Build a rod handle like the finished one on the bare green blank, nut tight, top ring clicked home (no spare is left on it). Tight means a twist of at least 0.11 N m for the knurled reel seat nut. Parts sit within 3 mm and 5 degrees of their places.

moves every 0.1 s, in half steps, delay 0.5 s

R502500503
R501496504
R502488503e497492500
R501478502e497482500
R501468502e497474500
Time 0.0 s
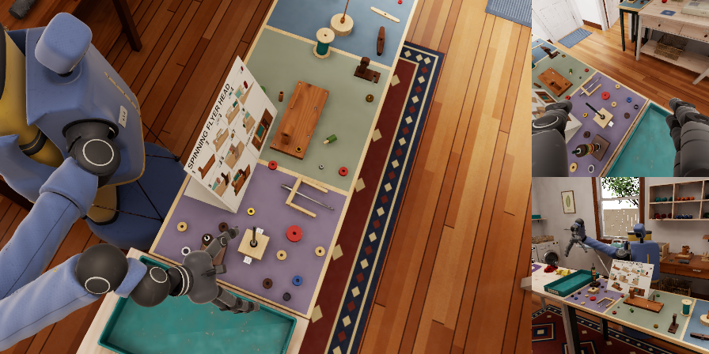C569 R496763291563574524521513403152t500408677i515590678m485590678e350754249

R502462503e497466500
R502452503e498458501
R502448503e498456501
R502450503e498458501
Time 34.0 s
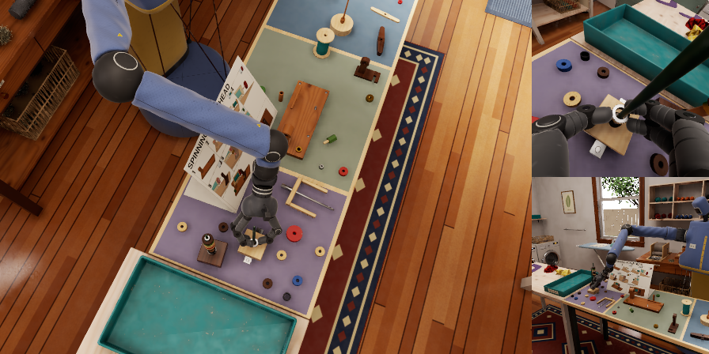C569 R504841325488572431403478493017t500477659i515515658m485520660e423722400

R498502501
Rm500496499
Rt500501500
Rm500499500
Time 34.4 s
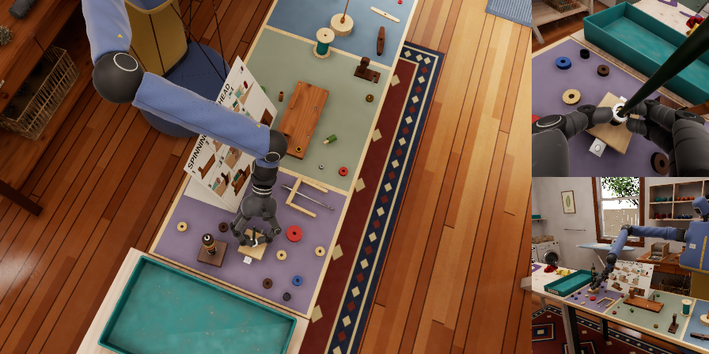C569 R504842325488572431403478493017t500478658i515515659m485520660e422724399

hold
Rt500499500i500501500m500501500
Rt500497500i500502500m500502500
Rt500496500i500504500m500504500
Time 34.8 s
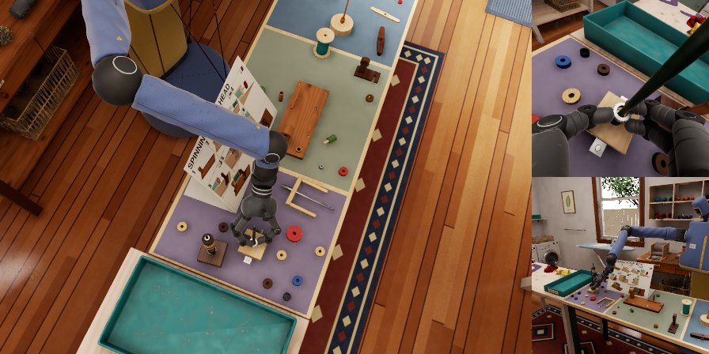C569 R504843325488572431403478493015t500479658i515515659m485517659e422724399

Rt500495500i500505500m500505500
Rt500490500i500513501m500511500
Rt500492501i500512501m500510501
Ri500509501
hold
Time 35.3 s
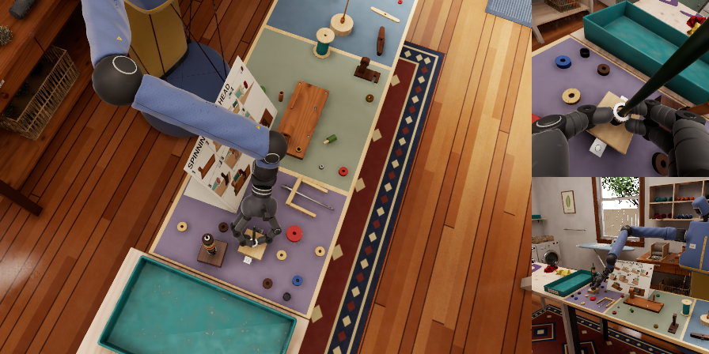C569 R504843325488572431403478493018t500477658i515516659m485519659e422725399

Ri500502500m500502500
hold
hold
hold
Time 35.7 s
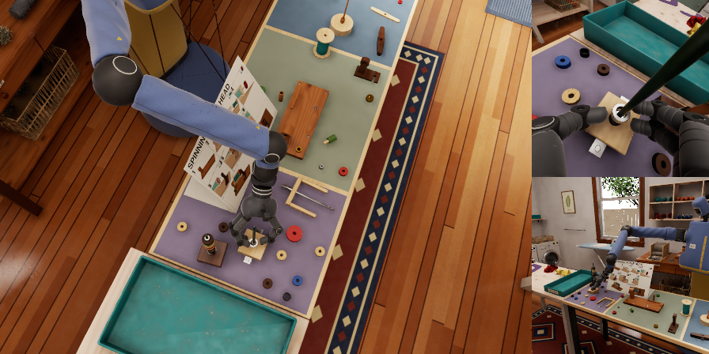C569 R504843325488572431403478493038t500468658i515528660m485529660e422724399

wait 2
R499494498
R498492494
R496490491
R497490492
R498492497
R500496500
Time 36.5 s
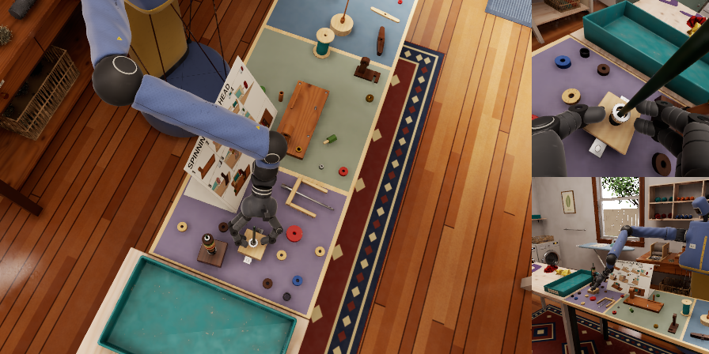C569 R504843325488572431403478493042t500467659i515531660m485532660e422724399

hold
hold
Rt500506499i500496500m500496500
Rt500513499i500488500m500488500
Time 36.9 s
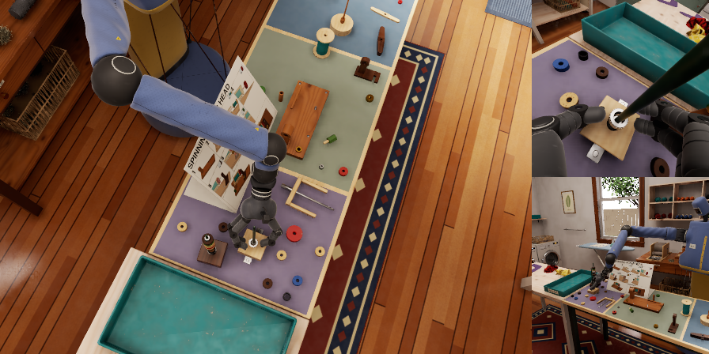C569 R504842323488572431403478493042t500467659i515531660m485532660e421724399

Rt500512500
Rt500499500i500501500m500500499
Rt500499499i500501499m500501499
Rt500500498m500500499
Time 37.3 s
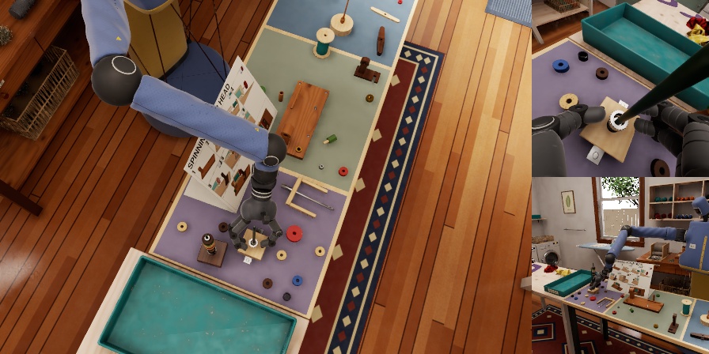C569 R504842323488572431403478493040t500468659i515531660m485531660e421724399

Rt500503498i500498499m500498499
Ri500498500m500497500
Rt500503502i500496501m500496501
Rt500498502m500501501
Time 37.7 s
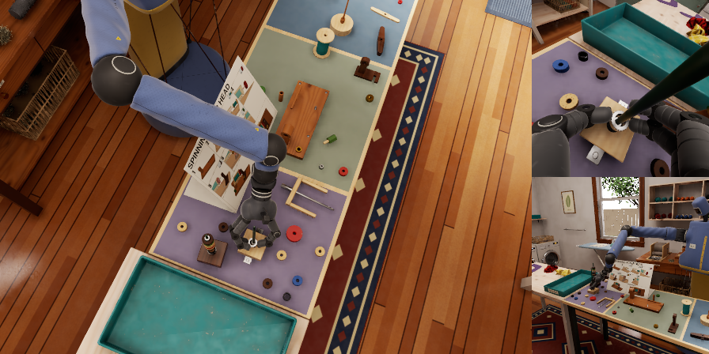C569 R504842323488572431403478493027t500475658i515524659m485525659e421724399

Rt500498501i500501500m500501500
Rt500500499i500501499m500499499
Rt500504498i500499499m500496499
R499496506
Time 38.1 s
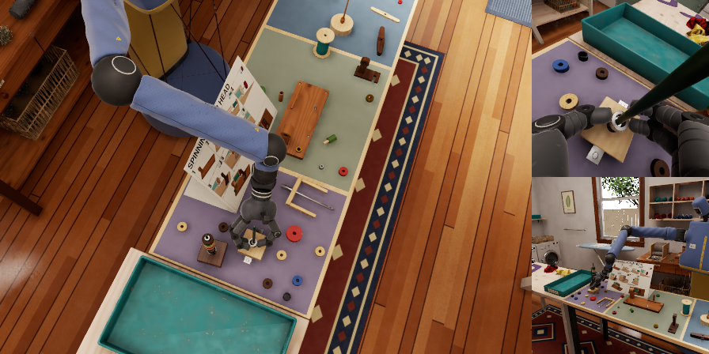C569 R504842323488572431403478493022t500477657i515522659m485523660e421724399

R500496507
R500496507t500502500
Ri500499500m500496499
hold
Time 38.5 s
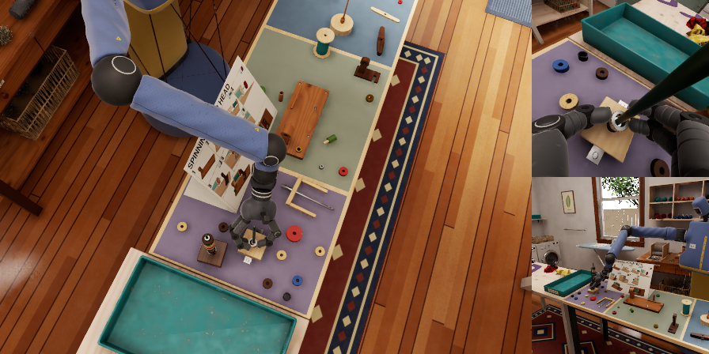C569 R504842323488572431403478493022t500478657i515521659m485523660e421724399

Rt500502499i500499500
Rt500503499i500499500
Rt500502500m500497499
Rt500501500m500499500
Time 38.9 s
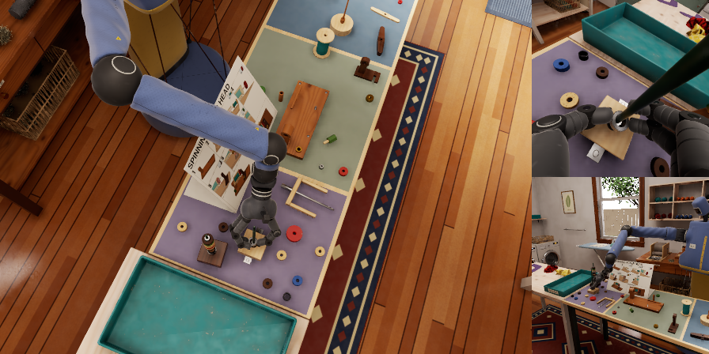C569 R504842324488572431403478493020t500478658i515520659m485523660e421724399

Rt500499500i500501500m500501500
Rt500497500i500503500m500502500
Rt500496500i500505500m500503500
Rt500495500i500506500m500504500
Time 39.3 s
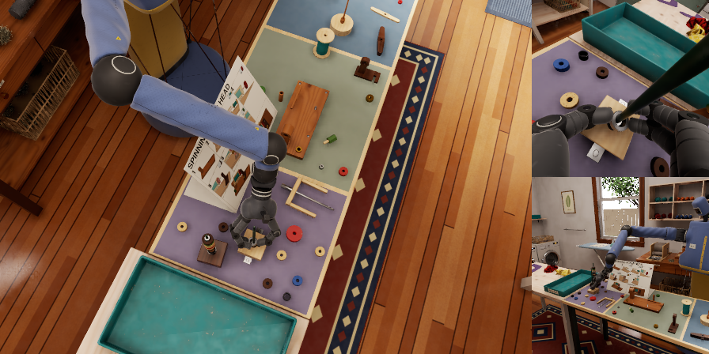C569 R504842324488572431403478493020t500478658i515519659m485523660e421724399

Rt500492501i500510501m500507500
Rt500493500
Rt500495500
hold
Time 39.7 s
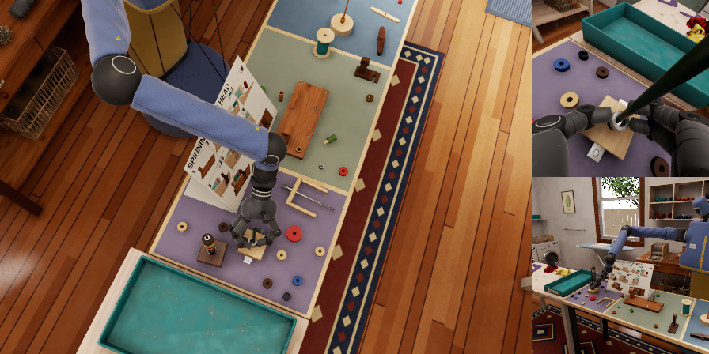C569 R504842324488572431403478493025t500476658i515521659m485525661e421724399

hold
hold
hold
hold
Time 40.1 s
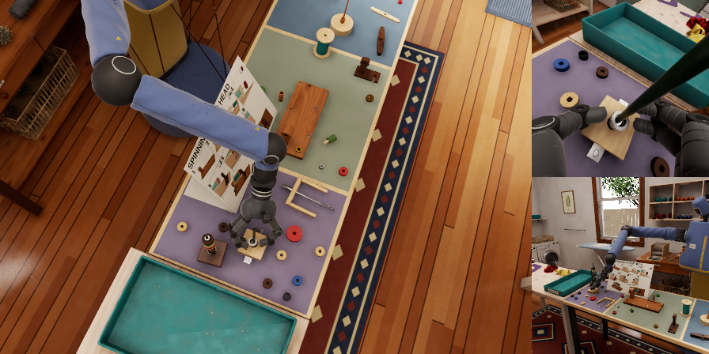C569 R504842324488572431403478493041t500467658i515531660m485531661e421724399

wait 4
R502496506
R503494508
hold
hold
hold
Rt500510500i500492500m500491499
Rt500513500i500488500m500487499
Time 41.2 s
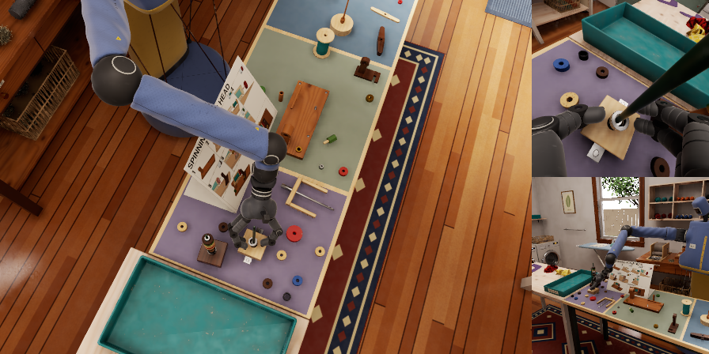C569 R504842324488572431403478493042t500467658i515531660m485532661e422724399

Rt500504500i500496500m500496499
Rt500500499m500500499
Rt500500498i500501499m500501499
Rt500501499
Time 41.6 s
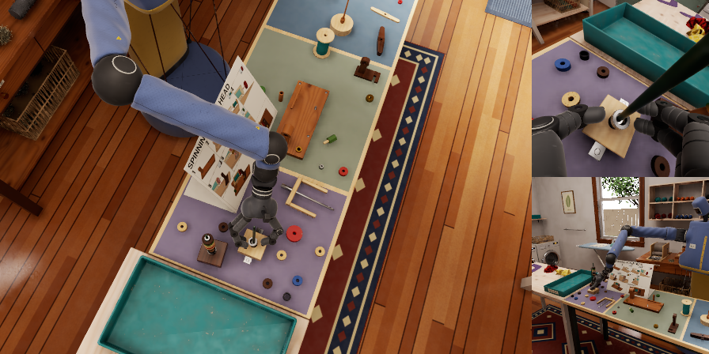C569 R504842324488572431403478493033t500472658i515527660m485527660e422724399

Rt500502500m500499500
Rt500502500i500499500m500498500
hold
Rt500503499i500498500m500498500
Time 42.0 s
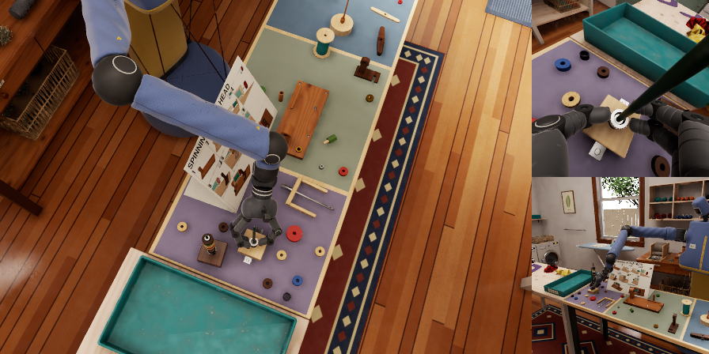C569 R504842324488572431403478493026t500475657i515524659m485524659e422724399

hold
Rt500502500
Rt500501500
hold
Rt500502499
Ri500499500m500498500
Rt500503499
hold
R498496501i500499500
Rt500504499m500498499
R497498500i500499500
hold
hold
R500496503
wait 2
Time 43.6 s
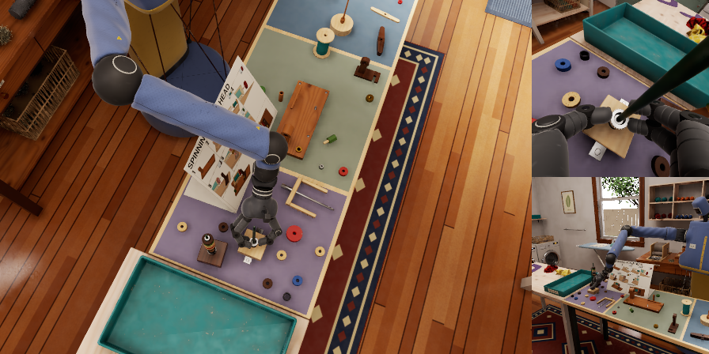C569 R505842324488572431403478493021t500477658i515520659m485522659e422724399

hold
R500496503
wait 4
Rt500501499m500499500
Rt500499500m500501500
Rt500498500i500502500m500502500
Rt500497500i500503500m500503500
Rt500496500i500505500m500504500
Rt500492500i500509500m500508500
Ri500508501m500506500
Ri500506501
hold
hold
Rm500501500
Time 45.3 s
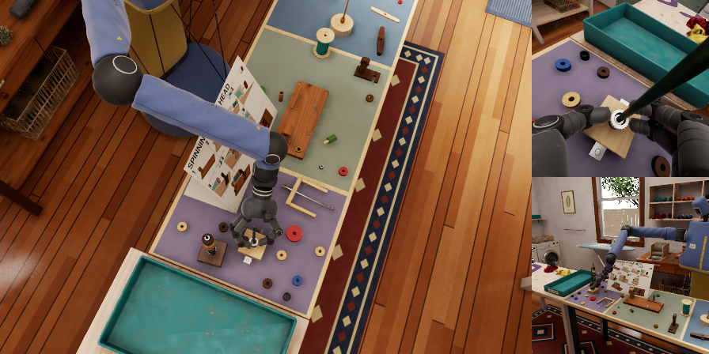C569 R505842324488572431403478493029t500473658i515524659m485526660e422724399

hold
hold
hold
hold
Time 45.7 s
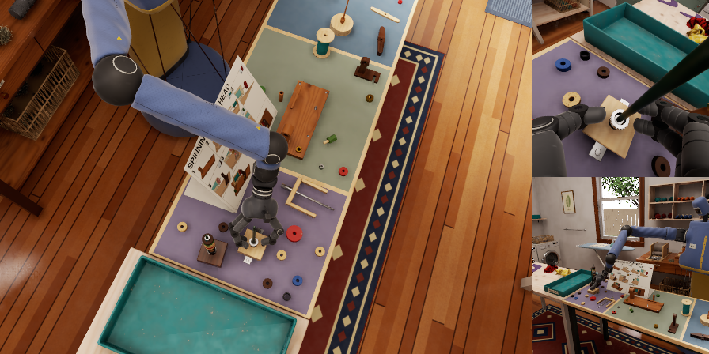C569 R505842324488572431403478493041t500467658i515531660m485532660e422724399

R496498505492502499500
R496500508484504499500
R497502512477506499500
R497500517473506497500
R497500517470506497500
R495500516472506498500
R496502515480504500500
R491498509487502499500
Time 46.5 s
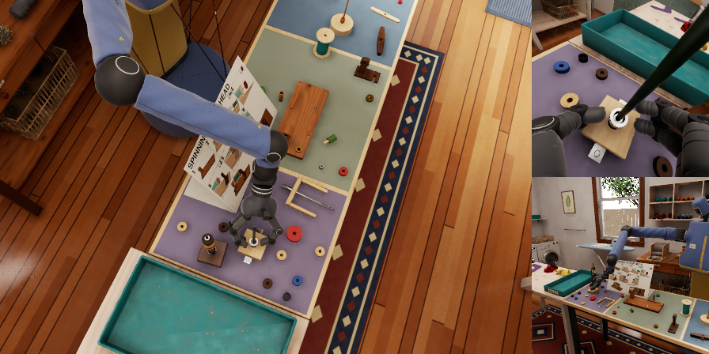C569 R504842325487563423402478499041t500467658i515531660m485532660e425726400

R484496502
R480496497497502500500
R487496492
R493498487t500503500
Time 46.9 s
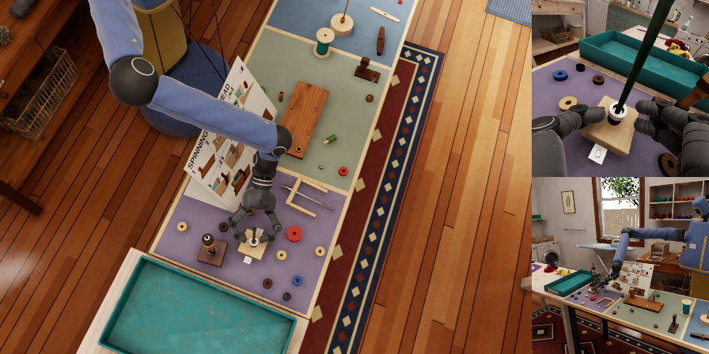C569 R503843328485549414402481506041t500467658i515531660m485532660e431729402

R497498485
R495498484t500504500
R492498486
R489498488t500505499
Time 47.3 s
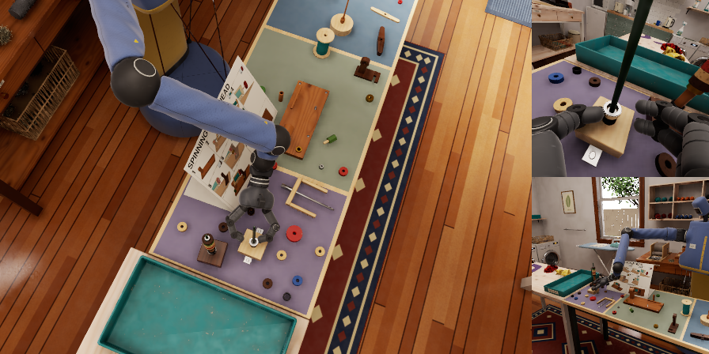C569 R501843327485548413402481506045t500464659i515531660m485532660e431730401

R487498489t500506499
R483498490t500507499
R481496491
R482496496t500508498
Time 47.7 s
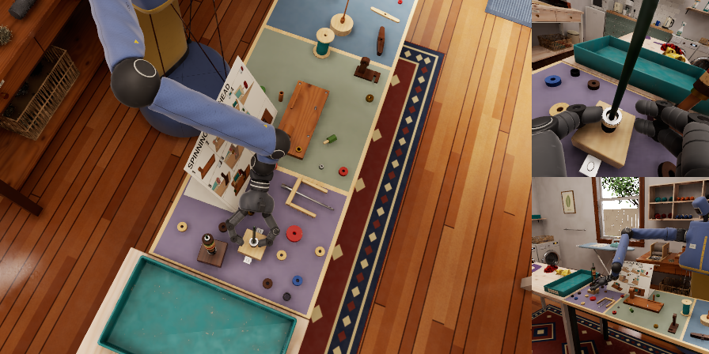C569 R501843323485548413402481507045t500464659i515531660m485532660e430730401

R493496493
R506496491t500507497e498520497
R523496508e503532498
R533498528t500500499e515528504
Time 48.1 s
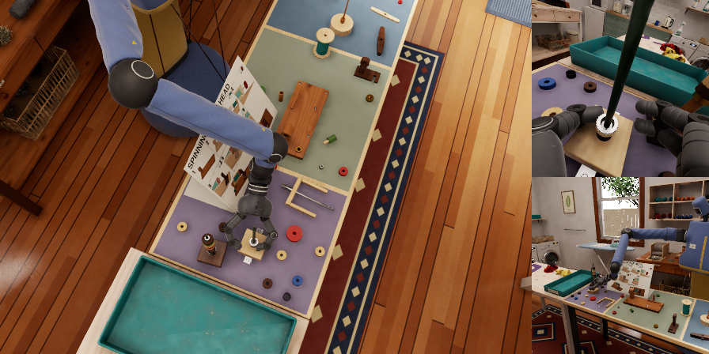C569 R498843320484548413402481508044t500465660i515531660m485532660e428730400

R523498545t500497500
R505498555t500496500
R487496534t500497500
R479496505
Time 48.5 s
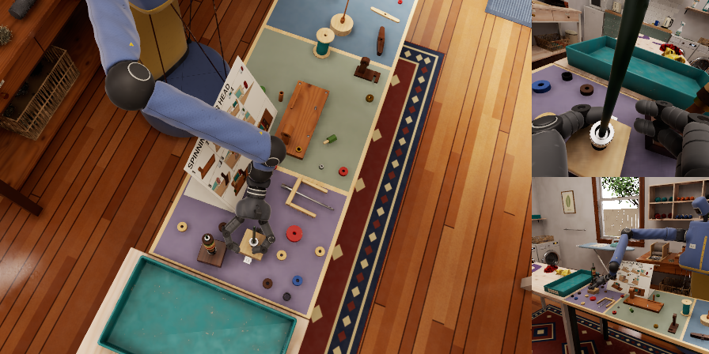C569 R501843320484548414402481507037t500472658i515531660m485532660e427733400

R485498489
R494498485t500503500
R497498485
R497498485t500504500
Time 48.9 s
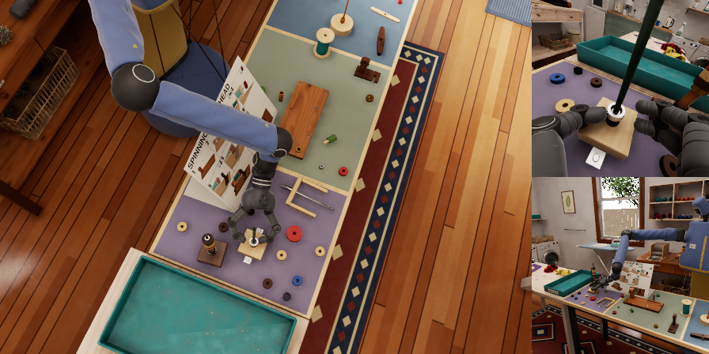C569 R502843328485548413402481507041t500467658i515531660m485532660e429734400

R491498484t500505500
R489498485
R486498488
R483498490t500507499
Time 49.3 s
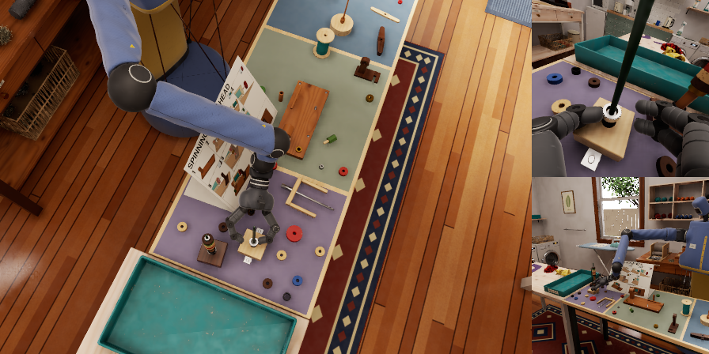C569 R501843325485548413402481507044t500464658i515531660m485532660e428734400

R481496491
R483496493t500508498
R491496491t500508497
R505496489
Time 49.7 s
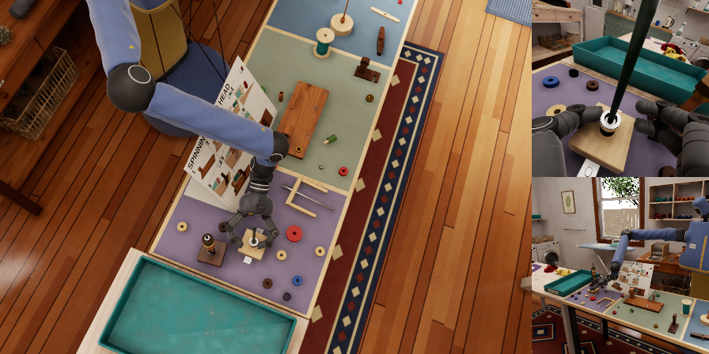C569 R500843322485548413402482507045t500464660i515531660m485532660e427734400

R523496508
R534498530t500501499
R523498545t500497500
R503496552t500497500
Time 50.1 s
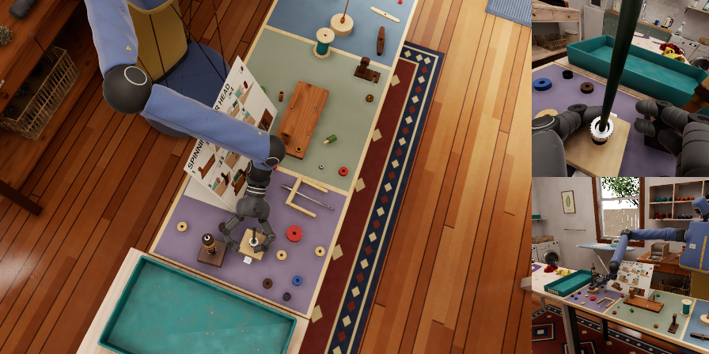C569 R498843319484548414402481508041t500468659i515531660m485532660e425734399

R486496532t500497500
R480496507
R486498491
R494498485t500503500
